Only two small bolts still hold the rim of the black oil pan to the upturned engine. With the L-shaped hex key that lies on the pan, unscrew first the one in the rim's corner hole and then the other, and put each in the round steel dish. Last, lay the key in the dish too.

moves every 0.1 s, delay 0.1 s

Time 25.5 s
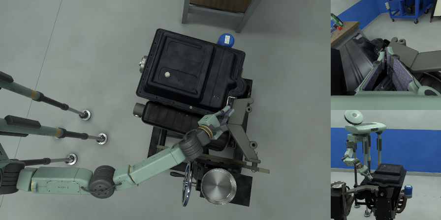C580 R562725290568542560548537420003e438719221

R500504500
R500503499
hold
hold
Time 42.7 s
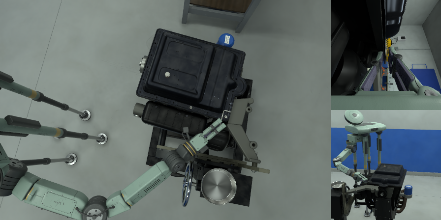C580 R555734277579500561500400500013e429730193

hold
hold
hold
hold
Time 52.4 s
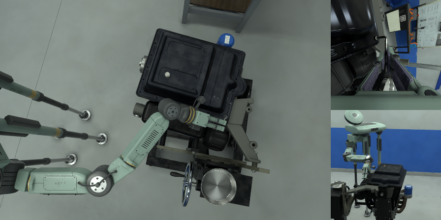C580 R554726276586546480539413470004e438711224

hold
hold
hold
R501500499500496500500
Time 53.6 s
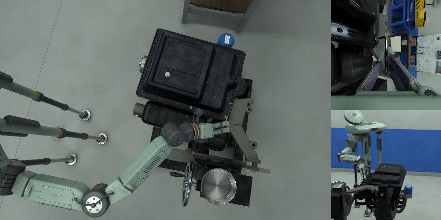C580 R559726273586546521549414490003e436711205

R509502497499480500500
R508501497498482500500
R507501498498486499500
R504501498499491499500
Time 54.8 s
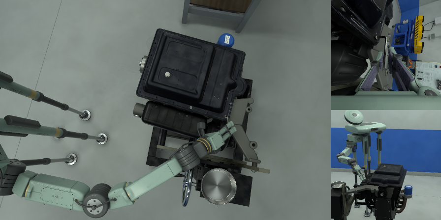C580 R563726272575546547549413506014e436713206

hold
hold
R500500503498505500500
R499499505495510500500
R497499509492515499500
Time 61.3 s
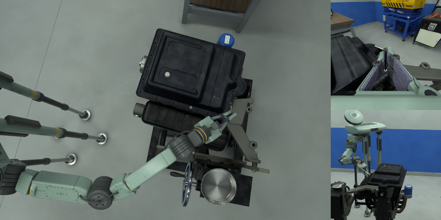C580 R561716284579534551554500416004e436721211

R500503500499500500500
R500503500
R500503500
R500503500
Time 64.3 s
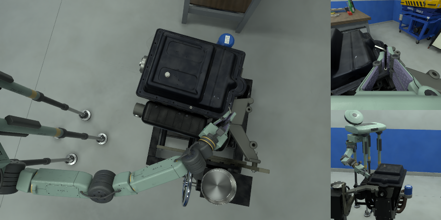C580 R561716283566534567571501430004e437719215

R498499502500524500500
R499500502501526500500
R499500503500529500500
R500499503500531500500
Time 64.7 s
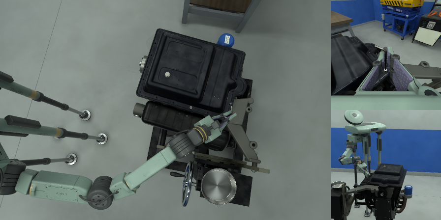C580 R561716284585535540543500410004e437720213

R500499502500532500500
R500501502500535500500e504482548
R500501503500538500500e502466564
R500499501500531500500e497466563
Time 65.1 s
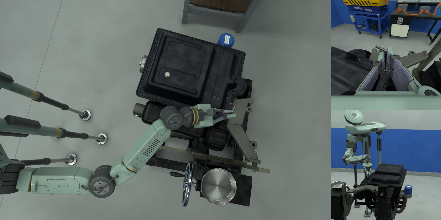C580 R561716286594535496496500400004e438713232

R499498499500520500500
R499500498500510500500
hold
hold
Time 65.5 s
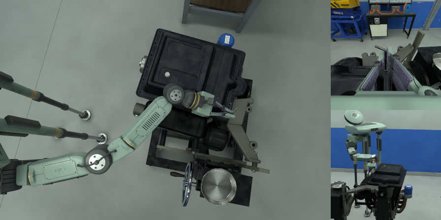C580 R561716286590534472471500404004e437708245

hold
R500500499500499500500e500496493
R500502499500498500500e502496488
R500502499500498500500e501497491
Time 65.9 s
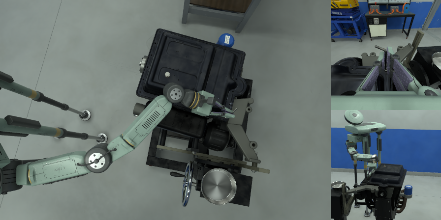C580 R560716286590533473472500404004e437707243

R500504499500499500500e501498495
R500503500500499500500e500498495
R500502500500498500500e500496492
R500501500500494500500e502495482
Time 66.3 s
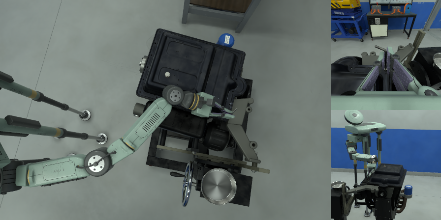C580 R560717285591534475474500404004e438706240

R500499499500488500500e504492468
R501500499500481500500e502491454
R501500498500475500500
R500501498500471500500
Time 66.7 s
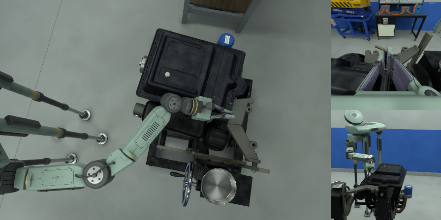C580 R560717285594534495495500400004e438703222

R500501499500470500500
R500501499500472500500
R500501500500476500500
R500501500499478500500
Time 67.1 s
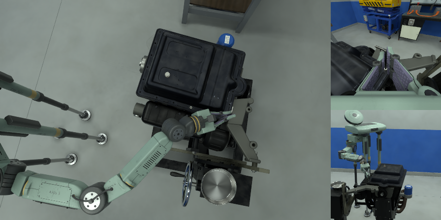C580 R561717284588534534536501407004e436704207

R500500500499481500500
R501500499500483500500
R501499499500483500500
R501499500500484499500
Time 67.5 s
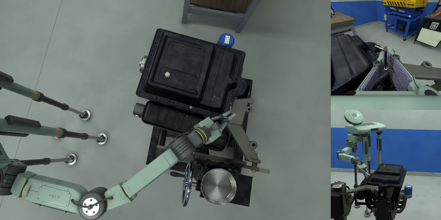C580 R561717284575534557560501420004e436709207

R501499500500485499500
R500497500501490499500
R500494500
R500493501500504499500
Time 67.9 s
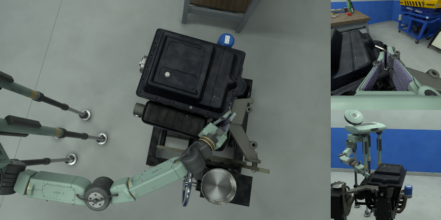C580 R561717283564534569573501432004e437712213

R499494501499511499500
R499499501500515500500
R499500500500516500500
R499500501500515500500
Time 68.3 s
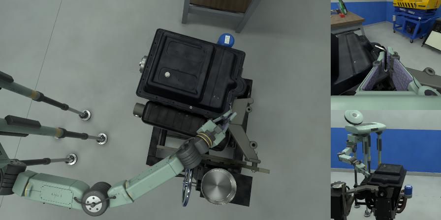C580 R561715284574533558561500421004e436705206

R499500501500515501500e496462502
R499501501500515501500
R500500501500516501500
R500500501501517501500
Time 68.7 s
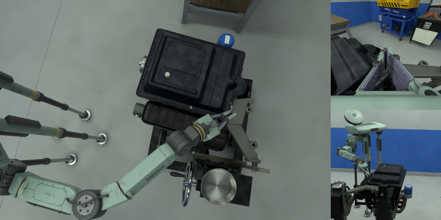C580 R560716284585534541543500410004e434694208

R500499501501517500500
R500499500500517499500
R500499500500517500500
R500500501500520500500
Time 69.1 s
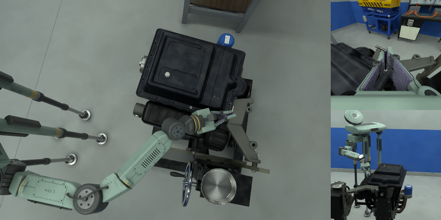C580 R560715285592533519520500402004e436694215

R501501502500530500500e503500556
R500501503500534500500
R498499504499525500500
R498501501500513500500
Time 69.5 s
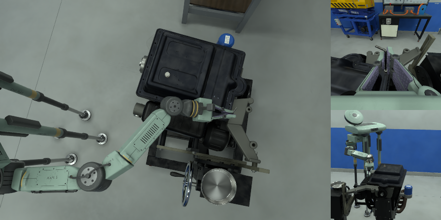C580 R561715286592533482480501402004e437696238

R500502498500505500500
hold
hold
R500500501
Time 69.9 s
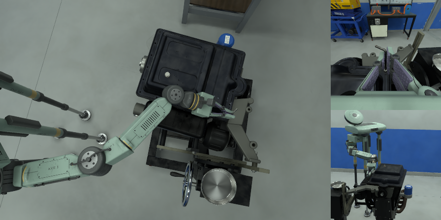C580 R560716285591533475473500404004e436697242

hold
hold
R500502500499500497500
R500503500499501495500
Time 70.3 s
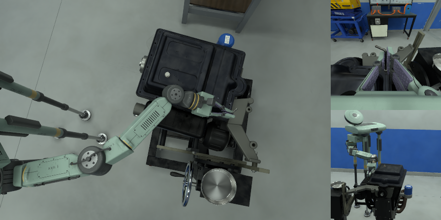C580 R560716286591532474473500404004e436697242

R500504500499500496500
R499503501499500498500
R500503500500499500500
R500504500500498501500
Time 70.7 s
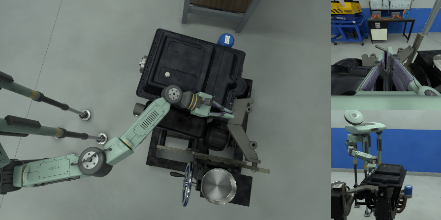C580 R560716286593527474473500404004e437698241

R501504499500494501500
R501504499500488501500
R501504498500481501500
R501504498500475500500
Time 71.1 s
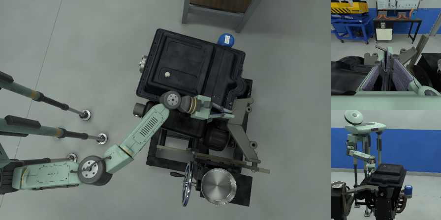C580 R560716285596528490490500401004e437696228

R501504498500471501500
R501504498499469501500e494494454
R501504498499473501500
R500505499499476501500
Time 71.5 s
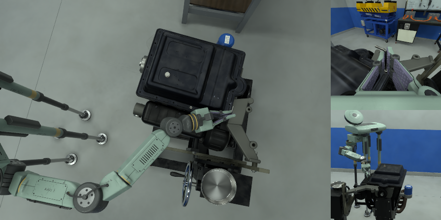C580 R560716285591528530531500405004e435693209

R499508502499479501500e493473500
R499511504499484501500e492460520
R501506500500489501500e492460531
R502504499501491501500e494473529
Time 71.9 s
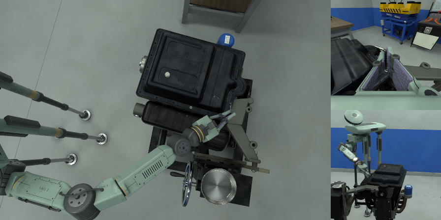C580 R560716284581527552554500416004e432680214

R502503498500491501500e498488522
R501503499499491501500
R501503499499490500500
R501503499499488500500
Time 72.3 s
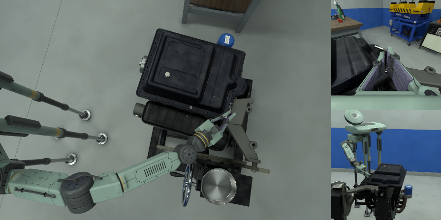C580 R561716284573527563565501424004e432678221

R501503499499488500500
R501500500499493500500
R500498500499501500500e500500495
R500496501500512500500e494485488
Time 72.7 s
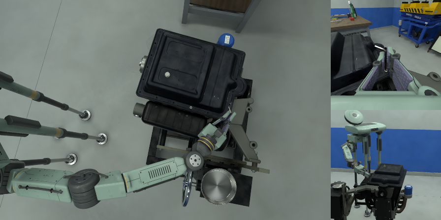C580 R561716284567528569572500431004e433682221

R500496501501520500500e492482483
R498499502499524500500
R498501502499526501500e503516477
R499500501500529501500
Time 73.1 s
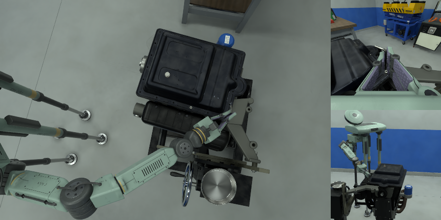C580 R560716285585529544546500411004e432681213

R501497499500530499500e508519511
R501497500500531499500
R501499502500535499500
R501501503500538500500e503512575
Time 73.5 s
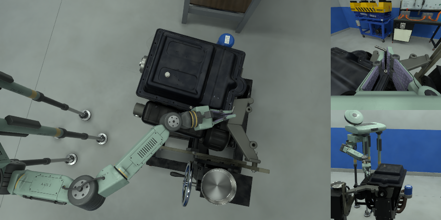C580 R561715285596528502501500400004e435687224

R499501502500529500500
R498499502500517499500
R500500499500508500500
hold
